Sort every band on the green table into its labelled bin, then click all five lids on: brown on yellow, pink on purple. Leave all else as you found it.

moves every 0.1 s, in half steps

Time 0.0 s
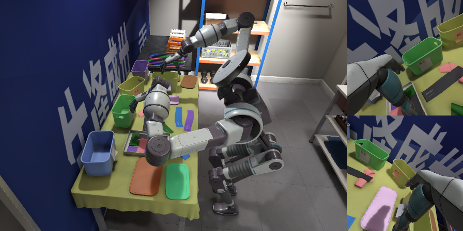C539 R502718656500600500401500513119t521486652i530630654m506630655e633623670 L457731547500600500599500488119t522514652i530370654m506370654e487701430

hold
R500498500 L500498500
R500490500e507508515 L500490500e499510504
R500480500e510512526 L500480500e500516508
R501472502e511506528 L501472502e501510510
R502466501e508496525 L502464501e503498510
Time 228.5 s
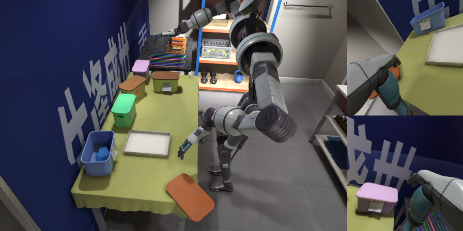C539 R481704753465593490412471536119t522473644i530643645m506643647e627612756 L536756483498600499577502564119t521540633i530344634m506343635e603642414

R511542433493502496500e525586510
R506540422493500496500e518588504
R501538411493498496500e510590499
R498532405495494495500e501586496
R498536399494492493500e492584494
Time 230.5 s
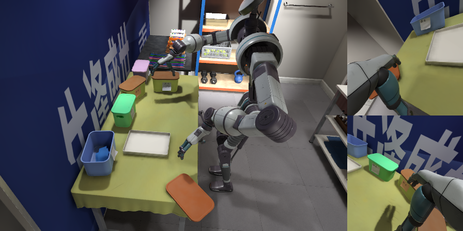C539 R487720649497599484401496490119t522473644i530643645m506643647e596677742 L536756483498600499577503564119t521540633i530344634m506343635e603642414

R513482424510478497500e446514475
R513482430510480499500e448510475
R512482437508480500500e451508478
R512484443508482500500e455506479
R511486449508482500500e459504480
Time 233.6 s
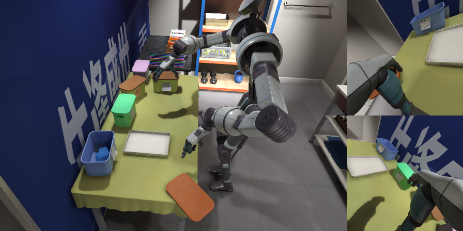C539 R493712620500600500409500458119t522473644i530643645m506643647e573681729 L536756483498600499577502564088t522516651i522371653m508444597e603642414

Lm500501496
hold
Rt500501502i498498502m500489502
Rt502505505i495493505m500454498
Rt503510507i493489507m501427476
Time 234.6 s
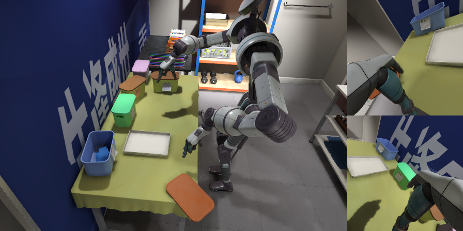C539 R493712620500600500409500458084t522486652i522627654m508555594e573681729 L536756483498600499577502564083t521514651i522376655m508445593e603642414

Ri500503499
hold
B500502500
B500506500
B500510500
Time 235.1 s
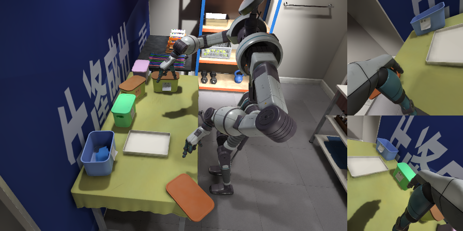C539 R493712619500600499409500458084t521486652i522627653m508555593e573681729 L536756482498600498577503564083t521514651i522376655m508445593e603642413

B500514500
B500518500
B500521500
B500524500
R500500500 B500527500
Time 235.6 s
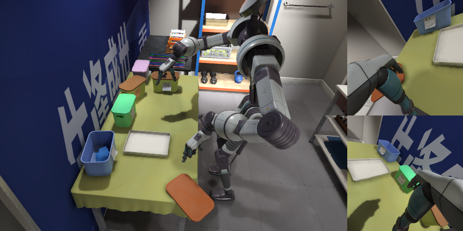C539 R493712610500600499409500458084t521486652i522628653m508555593e572681719 L535756473498600499577502564083t521514651i522376655m508445593e602642404

B500531500
B500533500
B500535500
B500537500
B499539500
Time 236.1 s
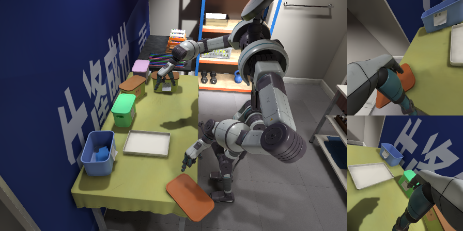C539 R491712593500600500409500458084t521486652i522628653m508555593e570681702 L533756456498600499577502564083t521514651i522376655m508445593e600642387

B499540500
B500540500
B500541500
B500541500
B500541500
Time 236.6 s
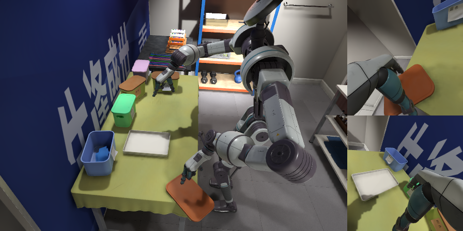C539 R489712572500600500409500458084t521486652i522628653m508555593e569681681 L532756435498600499577502564083t521514651i522376655m508445593e599642366

B500540500
B500539500
B500538500
B500536500
B500534500
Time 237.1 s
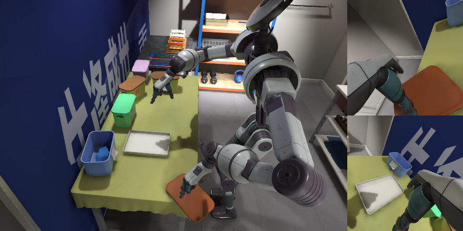C539 R487712552500600500409500458084t521486652i522628653m508555593e567681662 L530756415498600499577502564083t521514651i522376655m508445593e597642346

B500532500
B500529500
B499526500
B499522500
B500519500
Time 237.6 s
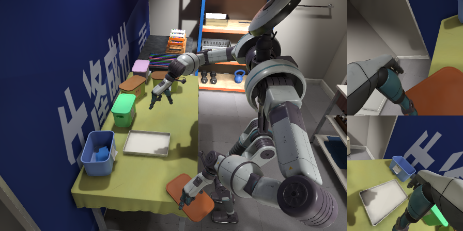C539 R486712537500600500409500458084t521486652i522628653m508555593e566681647 L529756401498600499577502564083t521514651i522376655m508445593e596642332

B500516500
B500512500
B500508500
B500504500
hold
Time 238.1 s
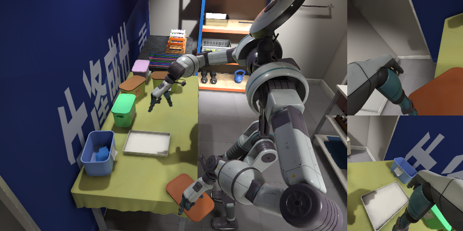C539 R486712532500600500409500458084t521486652i522628653m508555593e565681642 L528756395498600499577502564083t521514651i522376655m508445593e595642326

hold
hold
hold
Lt501500500
Lt502501500
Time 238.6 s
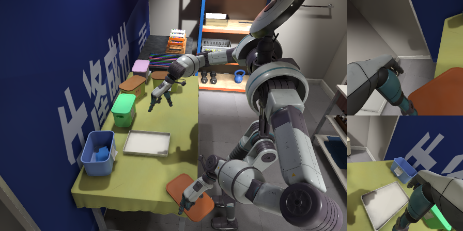C539 R486712532500600500409500458084t521486652i522628653m508555593e565681642 L528756395498600499577502564082t522513652i522376655m508445593e595642326

hold
hold
Lt499500500
Rt500505501i500499500 Lt498493502i499501500
R504510484500498500500t500509501i500495501 L516510498505500505500t498490502i499504500
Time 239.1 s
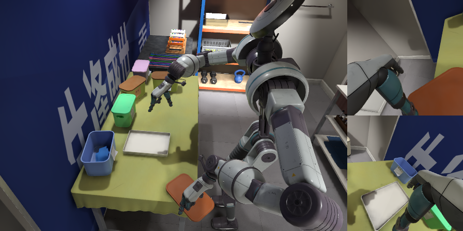C539 R486712532500600500409500458083t521487652i522627654m508555593e565681642 L528756395498600499577502564082t522513652i522377655m508445593e595642326

R507522465498496499500t500511501i500493501 L536520497511498510500t499487501i500507500
R513538441496494499500t500511501i499493500 L562534492519498516500t500488500i500507499
R515546424494492500500t500511500i499494498 L580544489525498522500t500490500
R520554412493490498500t500511500 L593550490529498525500t500490500i500506499
R521556409493490498500t500511500i500495499 L591550490529498523500t500490500i500507500
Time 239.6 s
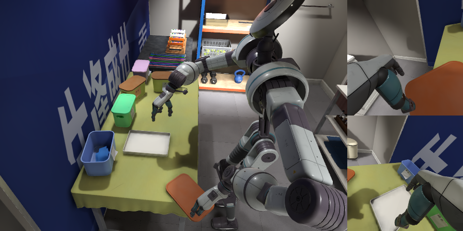C539 R489721517502600496412500453058t521505653i521612655m508555593e562690633 L543765394483597515575503566058t522495653i521388655m508445593e597634325

R521556408493490498500t500511500i500493500e479548445 L575540493524500519500t500489500i500510500
R521560409493490498500t500510500i500490500 L555530496518500514500t500490500i500511500
R520558410493490498500t500503500i500489500 L529516499510500508500t500493500i501508500m500501499
R520558410493490498500t500503500i500495500 Lt500502500i500500499m500501500
R519558408493490498500t500498500i500499500 Lt500501500i500501500
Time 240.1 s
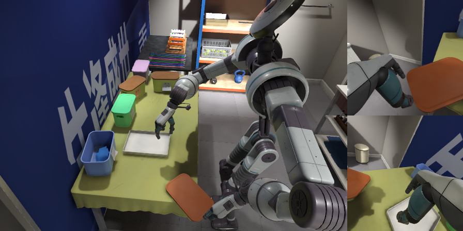C539 R494736493505599491416499445042t521515653i521600655m508555593e557703618 L555771394473592528575502566039t522483653i522401655m508446592e599636325

R521558408493490498500t500508500i501492500m500500499 Lt500495499i500508499
R521558409493490496500t500499500i500499500m500499500e489538437 Lt501475497i502526497m500500497
R521558409493490496500t500501500i500499500 Lt500499500i499500500m500499500
R520556410493490498500t500499500m500500501 Li499492501
R521558409493490498500 Lt499512501m500500502
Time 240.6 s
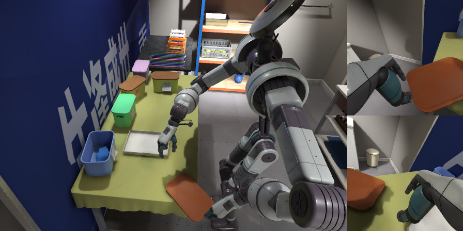C539 R500751470510599486422499438039t521517653i521598655m508554593e555714601 L555771394473592528575502566031t522477653i522407654m508445592e599636325

R518556412493490498500
R517552417495490497500 Li500499500
R514540434495492497500
R510530454e497510466
R506516476498498499500e498504484
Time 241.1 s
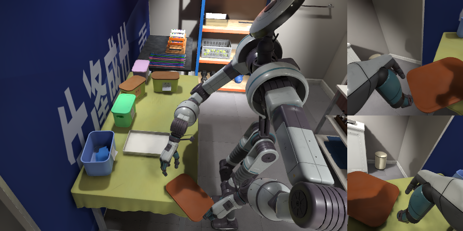C539 R504763451514598483427499432038t521518653i521599655m508554593e554720586 L555771394473592528575502566038t521482653i521402655m508446593e599636325

R502506491498498501500
hold
hold
hold
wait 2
L499500498
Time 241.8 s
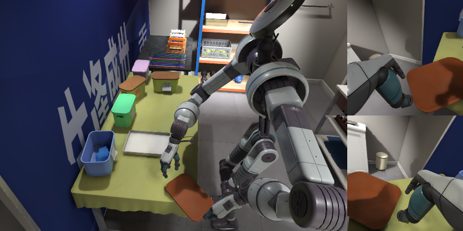C539 R504764449514597482427498432038t521518653i521599655m508554593e554720586 L555771394473592528575502566038t521482653i521402655m508446593e599636325

hold
hold
hold
R508508498500506500500 L497510490501504502500
R514520496500510500500 L496520485501508502500
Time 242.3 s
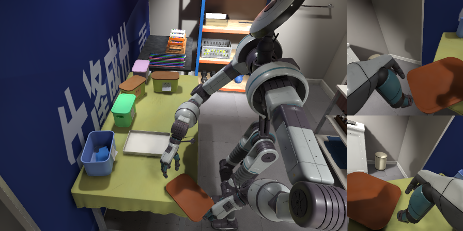C539 R505765449514597482425498433038t521518653i521599655m508554593e555721585 L554772393473592529576503565038t521482653i521402655m508446593e599636325

R512528497 L498526486
R502528499 L499528496
R499532502 L497534503
R501538502 L495536505
R503530497 L494526508
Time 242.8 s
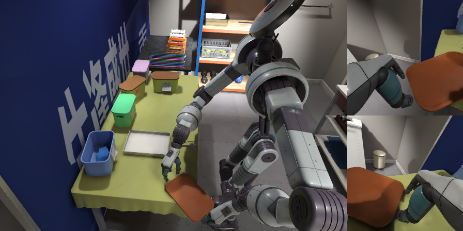C539 R506773449513597482424498435038t521518653i521599655m508554593e559724584 L554780392473592529577502563038t521482653i521402655m508446593e601642326

R506516492 L492512508
R508504490 L490502511
R510502489 L492500510
R506498492 L494496508
R507492494i501499500 L497490505
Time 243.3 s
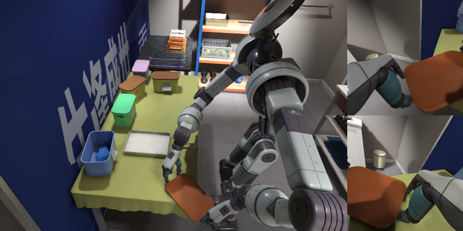C539 R507774448513598482424498435038t519518653i521599654m508554593e560725583 L552781394473592529577503564038t520482653i521401655m508446593e602645326

R507478494 L497478503t502501500
R506470492t503500500 L499468502i501501500
R506476492 L499476502t503501501
Rt504500500 L497490505t504501501
L497498505
Rt505500500
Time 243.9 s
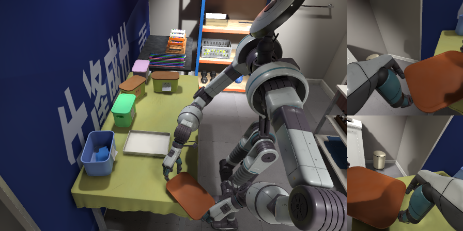C539 R507769447513598482424498435038t519518653i521598654m508554593e559725583 L553776394473592529577502564038t520482654i521402655m508446593e600640326

R504498499 L493496506t504500500
R495496514498502501500e498492515 L480492518498504501500
R484492533498506501500t505500500i501499501 L463486533498508501500t505500500
R471486555498510499500t505500500 L443480550500512500500i502501500
R463480570497512497500t506501500 L427474561500514500500
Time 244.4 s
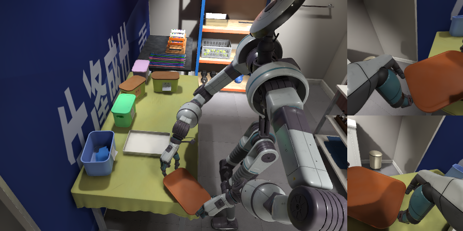C539 R502767456511597481421497439039t520517653i521598655m508554593e560723588 L545774400475592529580503560038t521482653i521402654m508446593e600641326

R452472577497514497500i502499500 L414464564498516501500
R448468576497514497500 L405458563498518501500
R443462565498516499500t506501501 L401452555500518500500t505500500
R438458556498516499500e486474533 L398450546500516500500
R438454547498516499500t506501501e480472526 L397446540500516500500
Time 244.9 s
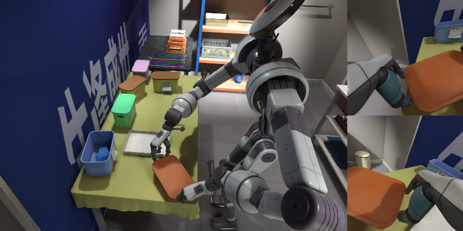C539 R487758474510597477413497451038t521517653i521598655m508554593e559717600 L522763412480593530588503548038t521482653i521402654m508446593e597645327

R438454547498514499500 L395446540500516500500
R438454547498514499500 L395446542500516500500t505500500
R438454547498516499500t506501500 L398446544500516500500
R438452546498516499500 L396444544498518501500
R438452546498516499500 L396444544498518501500t506500500
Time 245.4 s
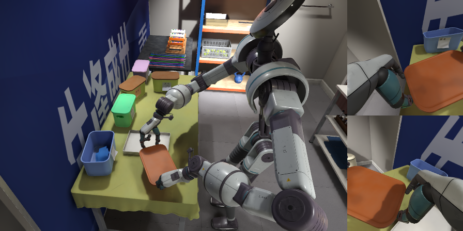C539 R471746487507596475407497463038t521517653i521598655m508554593e555711606 L497750421486594530594502535038t521482653i521402654m508446593e592652328

R439452543496516499500 L396446544500516500500e458548520
R439456543496516499500 L396446544501516502500
R437456544498516499500 L394448547501516502500
R438462546498516499500e478476510 L395456551500516500500i501500501
R436468548496516501500 L394462553500516500500
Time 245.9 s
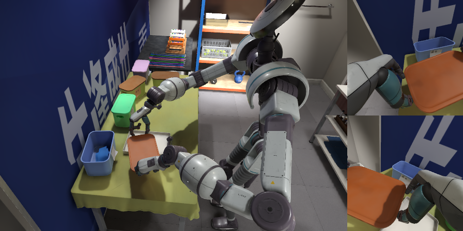C539 R454736500505596472403498476038t521517653i522598655m508554593e551704609 L471739431491595531597502522038t521483653i521402655m508446593e580665335

R434474548496516501500t506502500 L393468555498516501500
R433482551496516501500i501499500 L392474560499516502500t505499501
R433486551498516501500i501499499 L392482562499516502500e413548560
R438496547498514501500t506501500 L400490560500516500500
R445498542496512501500 L411494555500514500500
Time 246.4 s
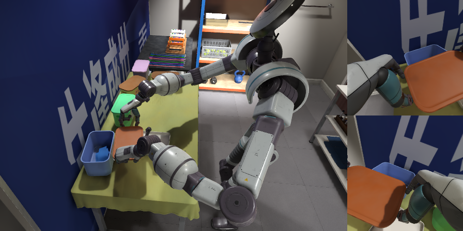C539 R437733514501595470401498489038t521518653i521598654m508554593e548700611 L444734443496595530600502509038t521482654i521402655m508446593e559677348

R458500530496510501500i501499500 L433498545501510502500i502500499
R472498518498508501500 L455498533501506502500
R487496506 L478498520t506500500
Ri501499501 Li501501500
hold
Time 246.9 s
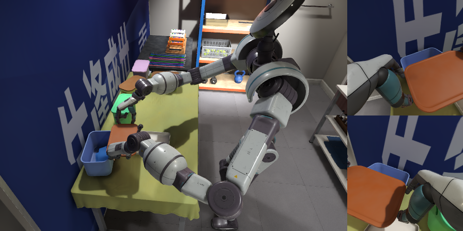C539 R432733519500595469400498493038t521518653i521598654m508554593e547699610 L436734448497595530600502505038t521482653i522401654m508446593e551681356

hold
hold
R480500489 L481502505
R457502487499500498500 L457506503502500499500i501501501
R429502484501500496500e447478456 L430510500503500497500
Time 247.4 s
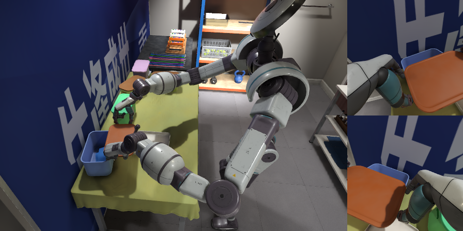C539 R427733519501595469400498493038t521518653i521598655m508554593e544699608 L431734447497595530600502505038t521482653i522402655m508446593e549682357

R412506482503500495500e436472445 L413514498505500495500
R399504479503500495500e430468432 L400512498
R399506479503500495500e429466421 L398514496503500497500
R402504481503500497500e433462419 L402516497503500497500
R410508480e441462418 L411518499505500497500
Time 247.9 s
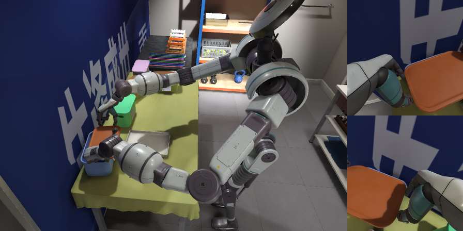C539 R402735516505596472400504493038t522518653i521598655m508554593e527690591 L406738445502594533600496504038t522482653i521402655m508446593e534683371

R431514483502502499500e454470429 L430522500t505500500
R452516484502502499500e467478445 L451522503502498499500i501501500
R476516488502500499500e483490465 L475522507
R491514490e493500481 L492520508
R499512490i502499500 L500516508
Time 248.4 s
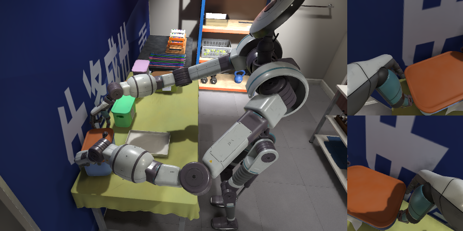C539 R393740515507596474400505493038t522518653i521598655m508554593e520685580 L397744444503594534600495505038t521483653i521402655m508446593e527683380

R502512491 L502514508502500499500
R505510495 L506510513i501500500
R508504500t505501500 L507506519i501500499
R511502503 L512502522
R511502503i501498500 L512500522501500502500
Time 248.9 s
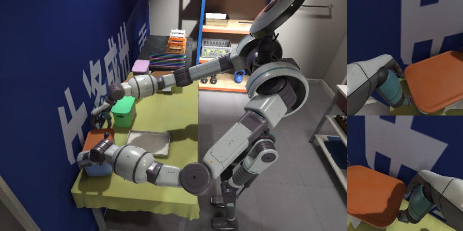C539 R395741517506596474400505493038t522518653i522598655m508554593e521687581 L399746445503594535600495505038t521482653i521402654m508446593e528685380

R510504499497500503500 L509498518497500505500
R509508496493500506500 L506500515496500507500
R507516494492500508500 L503502512496500509500
R504516493492500508500i501498500 L503502510496500509500i501500501
R502512491495500505500 L502504508
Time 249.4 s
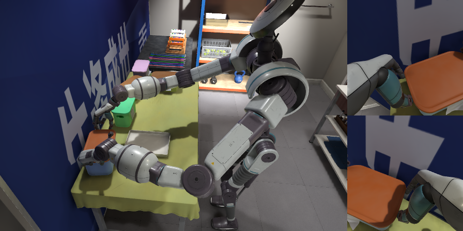C539 R396744518501595470400499494038t522518653i522598654m508554593e525691585 L400746446497595531600501505038t521482653i521402654m508446593e530686378

R500504492t504500500i500498500 L500504506499500502500
R499502498 L500504500t506499500
R499500504 L500502494
R500498508 L501498489t505499500
R498492509i500501500 L501492489i499500500
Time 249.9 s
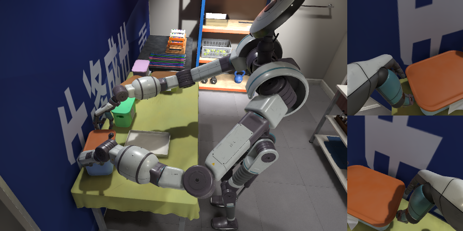C539 R396744519500595469400498493037t525517653i522597654m508554593e526691585 L400746445497595530600502505038t526482653i522402655m508446593e530686378

R500480506t501501500 L502480493t501500500
R499468504t498500500 L501468496t497500500e498482486
R500460500t497500500 L500460500t495500500
R501462498t497500500 L501464504
R499476496t498500500 L499478504
